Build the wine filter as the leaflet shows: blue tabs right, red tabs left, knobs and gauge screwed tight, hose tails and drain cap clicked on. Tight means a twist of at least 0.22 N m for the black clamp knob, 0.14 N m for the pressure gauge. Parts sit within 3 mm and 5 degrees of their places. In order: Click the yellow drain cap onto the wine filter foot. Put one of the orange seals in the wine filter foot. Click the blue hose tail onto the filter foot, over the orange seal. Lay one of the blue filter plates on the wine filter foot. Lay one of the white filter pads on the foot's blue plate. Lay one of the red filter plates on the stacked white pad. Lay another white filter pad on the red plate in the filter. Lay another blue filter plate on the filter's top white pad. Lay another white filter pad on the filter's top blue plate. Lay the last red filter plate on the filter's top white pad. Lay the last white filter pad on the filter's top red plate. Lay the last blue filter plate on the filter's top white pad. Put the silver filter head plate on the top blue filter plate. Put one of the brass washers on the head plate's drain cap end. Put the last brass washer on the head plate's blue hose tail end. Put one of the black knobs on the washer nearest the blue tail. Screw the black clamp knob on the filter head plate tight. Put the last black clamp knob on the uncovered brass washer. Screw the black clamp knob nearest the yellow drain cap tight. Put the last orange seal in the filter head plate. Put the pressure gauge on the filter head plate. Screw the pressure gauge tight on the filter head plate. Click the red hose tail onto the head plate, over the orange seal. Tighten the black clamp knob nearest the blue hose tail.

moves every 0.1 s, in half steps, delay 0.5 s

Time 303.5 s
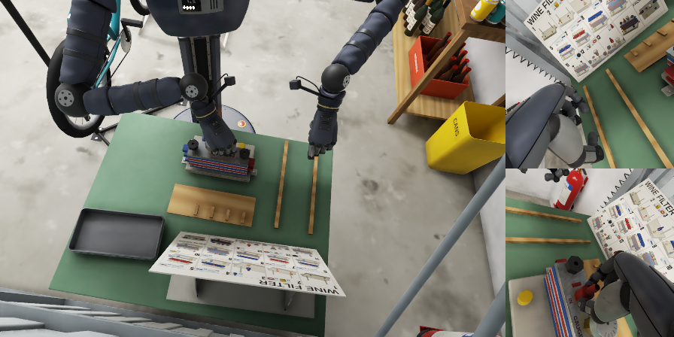C564 R496704365506600499561496421007t516531624i515562625m507545563r490543556l478542551e397669379 L559699367500600500514500599018t517476606i517430608m507456574r490460566l479461560e609632454

R500498500t502525491i504476490
R500496500t502522492i504478491
Rt502521493i504479492
Rt501520493i503480493
Rt501519494i502481493
Rt501518494i503482493
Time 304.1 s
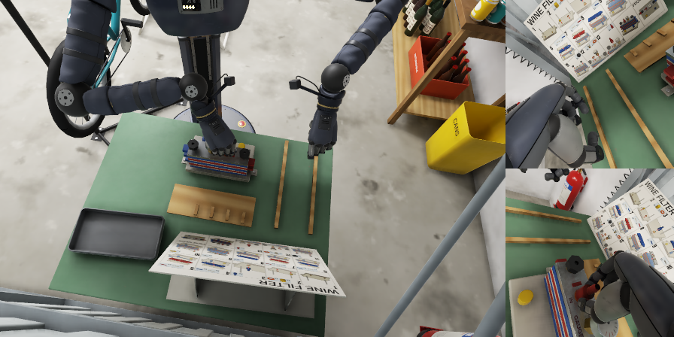C564 R496704366507600499561495421007t516531624i516562625m507545563r490543556l478542551e397669379 L559699367500600500514500599018t517476606i517430608m507456574r490460566l479461560e609632454

hold
Rt500513496i502486496
Rt500505499i500495499
Rt500499500i500501500
Rt500498500i500502500
Rt500497500i500503500
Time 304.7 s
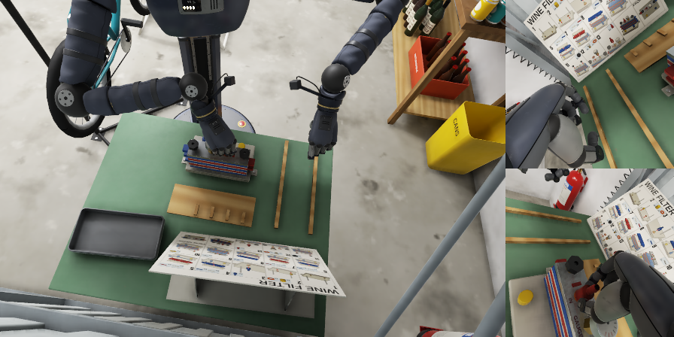C564 R496704366507600499561495421009t516530624i515563626m507545563r490543556l478542551e397669379 L559699367500600500514500599018t517476606i517430608m507456574r490460566l479461560e609632454

Rt500496500i500504500
R500500500t500494500i500505500m500499505r500498504l500499504
Rt500496500m500498507r500499503l500499503
Rm500498507r500498506l501498506
Rm500500506r500499504l500499503
R500498500m500500502r500500504l500500503
R497484500m500500502r500500502l500500502
R496466499m500500502r500500502l501499502
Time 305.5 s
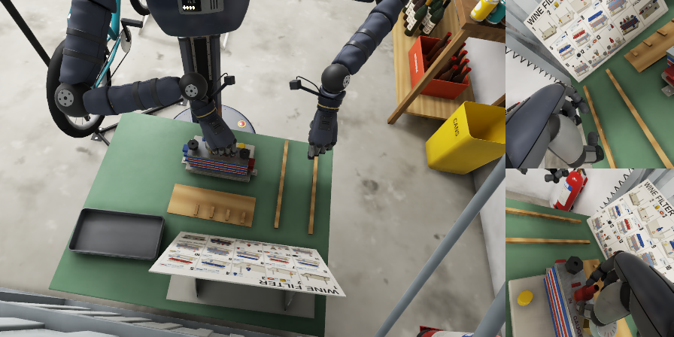C564 R496704365507600499561495421018t516524624i515569626m507544565r490542558l478541553e397669379 L559699367500600500514500599018t517476606i517430608m507456574r490460566l479461560e609632454

R484444494r500500502l501500501
R469426487r500500502l501500501
R446432477500502503500m500501501r500499501l500500501e456454486
R425454470500504503500r500499501e435456500
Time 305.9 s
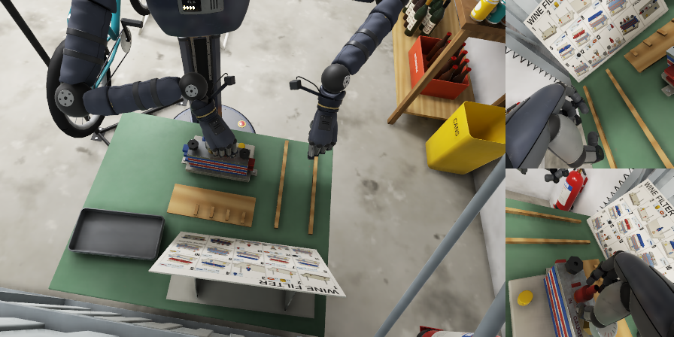C564 R496704365507600499561495421019t516523624i515571626m507543572r490541563l478540557e397669379 L559699367500600500514500599018t517476606i517430608m507456574r490460566l479461560e609632454

R412480464502504501500e415464520
R405502461502504501500
R400518460500504503500
R400524460500504503500
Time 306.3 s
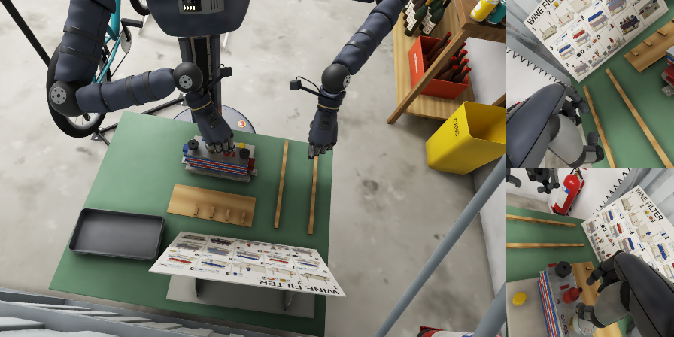C564 R491691363507600499561495421019t516523624i515571626m507543574r490541566l479539559e392662376 L559699367500600500514500599018t517476606i517430608m507456574r490460566l479461560e609632454

R400524460502504504500
R403524459
R403526459500504503500
R400526460500504503500
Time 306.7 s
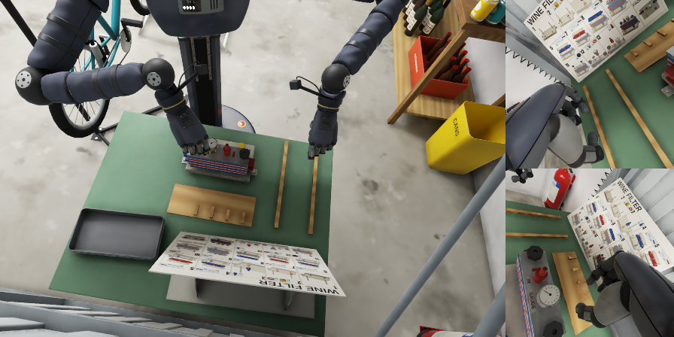C564 R472688356505600499558497419019t516523624i515571626m507543574r490540566l479539560e373655383 L559699366500600500514500599018t517476606i517430608m507456574r490460566l479461560e609632454

R405524461500504503500
R412522464500504503500
R434516473
R457512482499502502500
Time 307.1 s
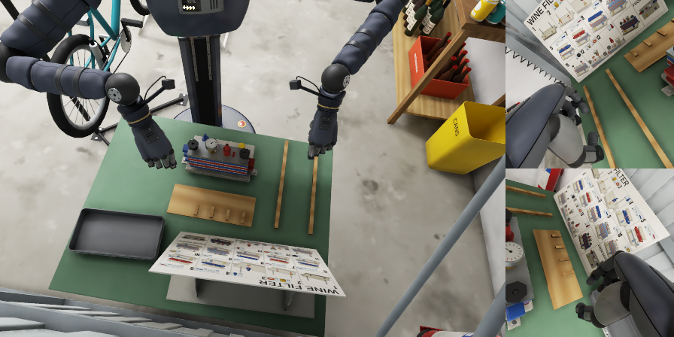C564 R453692348503600500557498418019t516523624i515571626m507543574r490540566l479539560e360650392 L559699367500600500514500599018t517476606i517430608m507456574r490460566l479461560e609632454

R481506492
hold
hold
R511498509500498500500t500496500i500504500e502496494
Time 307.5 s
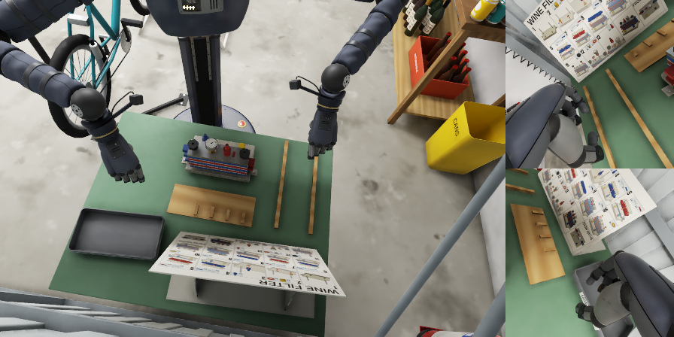C564 R431698339501600500554500416019t516523624i515571626m507543574r490540566l479539560e349642403 L559699367500600500514500599018t517476606i517430608m507456574r490460566l479461560e609632454

R526498519500494500500
R547498535500492500500
R565498550500488500500
R575496556500486500500
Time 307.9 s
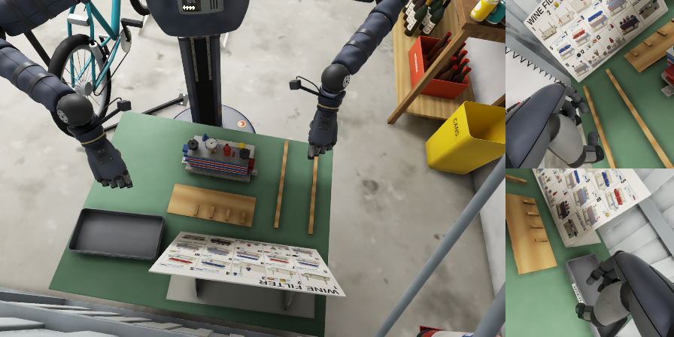C564 R427699338500600500553500415019t516523624i515571626m507543574r490540566l479539560e348641404 L559699367500600500514500599018t517476606i517430608m507456574r490460566l479461560e609632454

R578496559500486500500
R580498560502486501500
R580498560502484501500
R578496559500484500500
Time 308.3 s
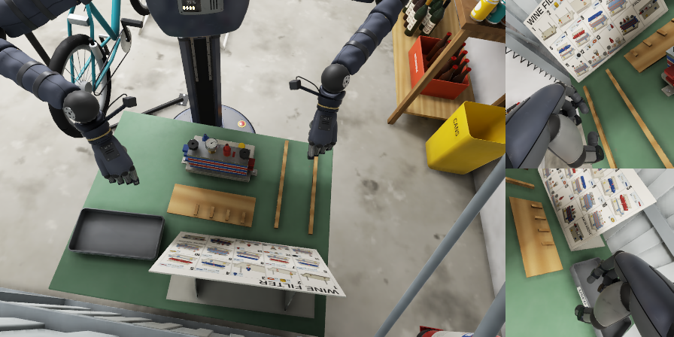C564 R434699343500600500557500418025t515519624i515574626m507544574r490540566l479539560e350643401 L559699367500600500514500599018t517476606i517430608m507456574r490460566l479461560e609632454

R576498559500486500500e551534465
R567506551500488500500
R554514541500490500500
R535526527501492498500
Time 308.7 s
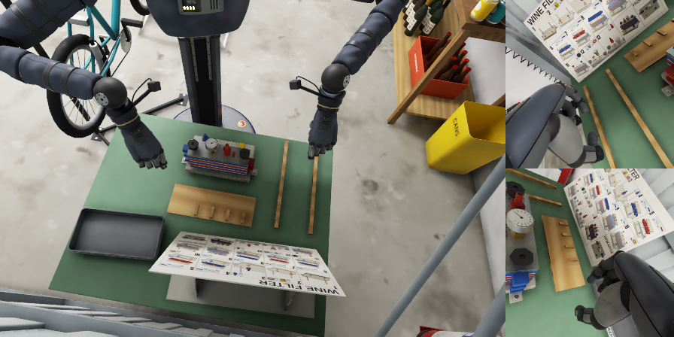C564 R451698356500600500566500425025t515519624i515575626m507544574r490540566l479539560e358651395 L559699367500600500514500599018t517476606i517430608m507456574r490460566l479461560e609632454

R517530514
R506526505
R502516501t500505500i500495500
R500508500t500506500i500494500
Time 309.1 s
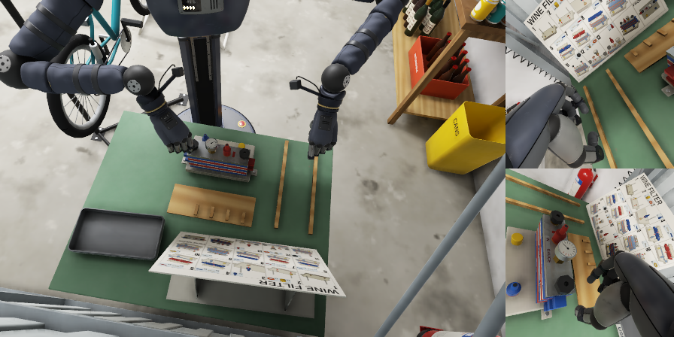C564 R466699367500600500573500431025t515519624i515575626m507544574r490540566l479539560e369659388 L559699367500600500514500599018t517476606i517430608m507456574r490460566l479461560e609632454

Ri500494500
Rt500505500i500494500
Rt500499500i500494500
Rt500504499i501495499
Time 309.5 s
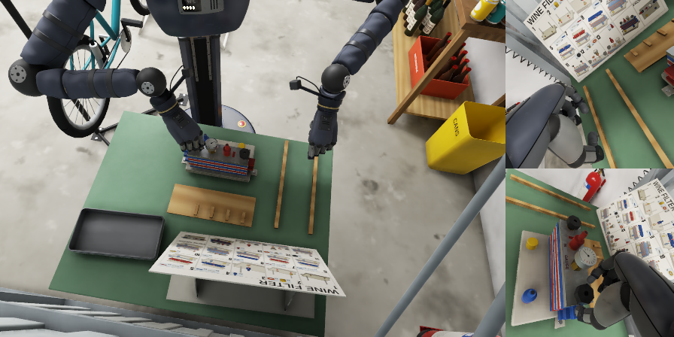C564 R470704370500600500575500433025t515519624i515574626m507544574r490540566l479539560e371662389 L559699367500600500514500599018t517476606i517430608m507456574r490460566l479461560e609632454

Rt501513497i502487496m500500497r500500498l500500498
Rt501521494i503479493r500500497l501500497
Rt501523493i503478492m500500497r500500497
R499498502500506500500t501523493i503477492m500500497r500500497l501501497
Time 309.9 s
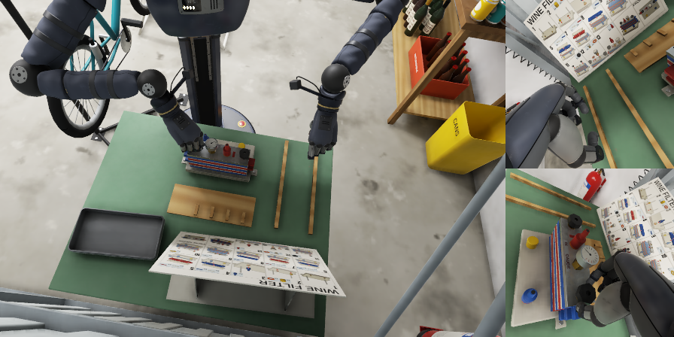C564 R470705370500600500575500433016t516524624i515567626m507544574r490540566l479539560e371662389 L559699367500600500514500599018t517476606i517430608m507456574r490460566l479461560e609632454

R499498502500516500500m500500497r500500497
R500498500500528500500t502522493m500500497r500500497l500500498
R498498499499540502500m500500497r500500497l500500498
R497498500499546502500
R498498499500548500500t507522493m500500497r500501497l500501498
R496500499500544500500e537526497
